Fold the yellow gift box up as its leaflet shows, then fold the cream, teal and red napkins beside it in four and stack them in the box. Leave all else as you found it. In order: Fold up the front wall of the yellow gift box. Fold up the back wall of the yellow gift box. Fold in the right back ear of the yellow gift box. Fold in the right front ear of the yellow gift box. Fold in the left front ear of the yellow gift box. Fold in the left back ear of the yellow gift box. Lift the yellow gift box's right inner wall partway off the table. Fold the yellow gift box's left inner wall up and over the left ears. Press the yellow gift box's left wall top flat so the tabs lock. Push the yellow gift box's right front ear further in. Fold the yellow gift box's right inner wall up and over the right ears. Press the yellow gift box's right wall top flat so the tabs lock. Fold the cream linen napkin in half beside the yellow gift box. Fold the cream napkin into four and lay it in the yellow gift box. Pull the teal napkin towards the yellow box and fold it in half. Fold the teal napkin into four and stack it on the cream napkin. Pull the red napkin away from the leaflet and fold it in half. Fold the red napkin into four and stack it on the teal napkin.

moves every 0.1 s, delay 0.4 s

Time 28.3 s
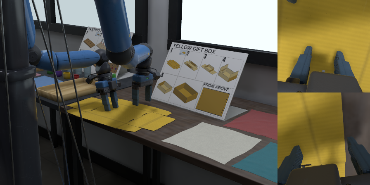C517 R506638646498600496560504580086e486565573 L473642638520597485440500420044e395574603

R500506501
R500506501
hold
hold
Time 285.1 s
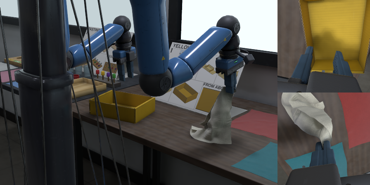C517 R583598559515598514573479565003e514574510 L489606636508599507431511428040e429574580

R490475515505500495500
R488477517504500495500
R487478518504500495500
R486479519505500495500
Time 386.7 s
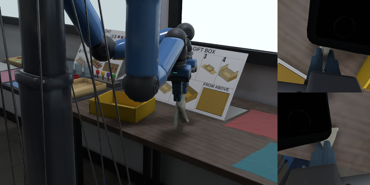C517 R538610575508599514595497468004e503574496 L546610595499599485406504533010e467565588

R489491517501483495500 L476492516500483495500
R487492518501482495500 L474492517501482495500
R486492520501482495500 L473493517501482496500
R486493521501482496500 L473494517501482496500
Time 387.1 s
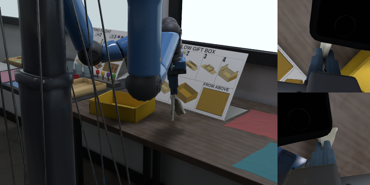C517 R535605581510598516599490499004e505574500 L535604602511598484401511502010e456570588

R485495522501482498500 L472495518501482497506
R483496524501482499500 L472496519501482499500
R482497525501482499500 L471498519501483500500
R481498526501483499500 L470499519501483500500
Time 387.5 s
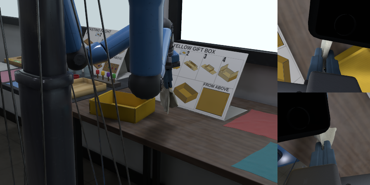C517 R529601589514597520595481526004e507574505 L524601609522597489405519475010e443573586

R480498527501483499500 L469499520500482499500
R479499528501482500500 L469499520500482500500
R478499530500482500500 L468500520500482500500
R477499531500482500500 L468501521500482500500
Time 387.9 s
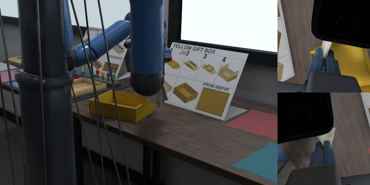C517 R522599600510596524583478551004e508574512 L511599618527596497416522450009e432574582

R475499532500482501500 L468501522500482501506
R474500532500483501500 L467500522500483501500
R472500531500489500500 L468500525500490501500
R472499527 L471500525500497501500
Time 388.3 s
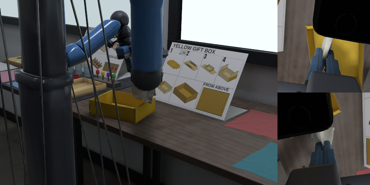C517 R514599611505596527569477569004e508573523 L499599626528596504431523431009e425574577

R482499516 L482500516
L494500505
hold
hold
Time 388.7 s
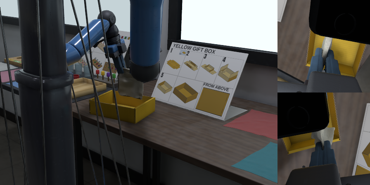C517 R501599627497596526548478585004e506569536 L483599637526596511451522416009e423574573

hold
hold
hold
hold
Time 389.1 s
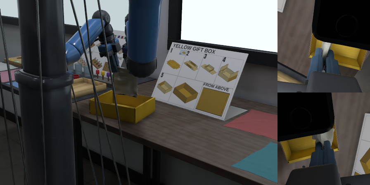C517 R496599631497596527548478585004e504568540 L478599642525596511451522416009e424574573

L500500500
hold
hold
hold
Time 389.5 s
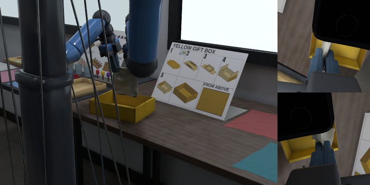C517 R497599631497596527548478585004e504568540 L478599642525596511451522416009e424574573

hold
R501512503 L502512503
R503525507 L504525506
R506530509 L505529509500500500506
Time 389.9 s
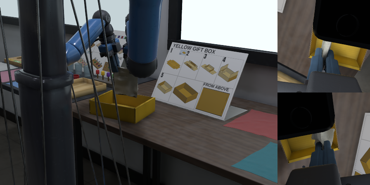C517 R497599631497596527548478585004e504568540 L479599642525596511451522416009e424574573

R507527511499500501500 L506528511499499500506
R506522510 L506523510499499501500
R504517508499500501500 L504517507499500501500
R500514500 L500514500499500501506
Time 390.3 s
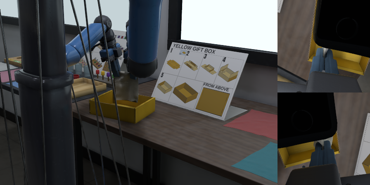C517 R498606633497596526548478585004e505568540 L480606643525596510451522416005e424574573

R496513492 L496513493
R493514487 L493513488
R492514486 L492514486
R492516486 L492516486
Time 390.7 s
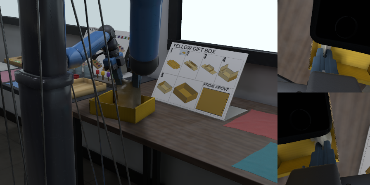C517 R500616637496597525549480585004e505567542 L482616647524597509451520415004e426574575

R492516487 L493516486
R493517487 L493516487
R493516486 L492517486
R492516486 L492517486
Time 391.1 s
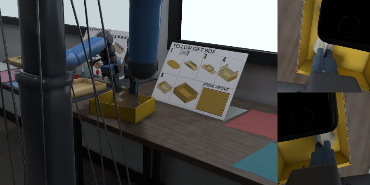C517 R497622631496597525549480585004e505569538 L479622642523597509452519415004e423574571

R492516486 L492516486
R493516487 L493515487
R494515488 L494515488
R494514489 L494514490
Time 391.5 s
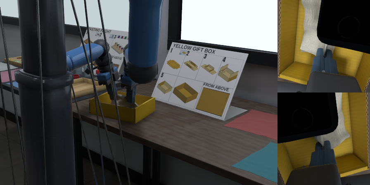C517 R494630625496597525549480585004e504571532 L475630636523597508452519415004e419573564

R495512491 L495511492
R496508493499500501500 L496508493499500500500
R497505495498500501500 L498505495
L499502498499500501500
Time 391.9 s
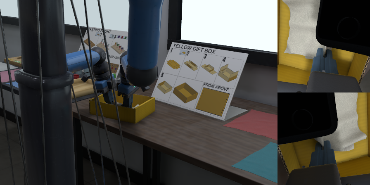C517 R490637620496597525548480585004e504572527 L472637630523597509452519415004e415571559

hold
L500500500
hold
R500501499499500500517 L500500500500500500516
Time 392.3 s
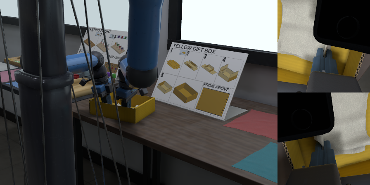C517 R489640617495597524549482585004e504572525 L471640628523597508451519415004e414571557

hold
hold
hold
hold
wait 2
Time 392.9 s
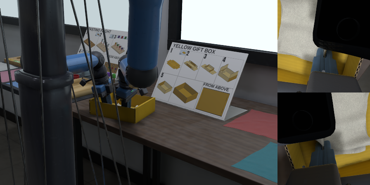C517 R489640617495597523549482585004e504572525 L471640628523597507451518415004e414571558

hold
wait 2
R499498498499500501500 L499498498498500501500
R498496496497499502500 L497496495496500502500
R497494495495499503500 L497493495495500502500
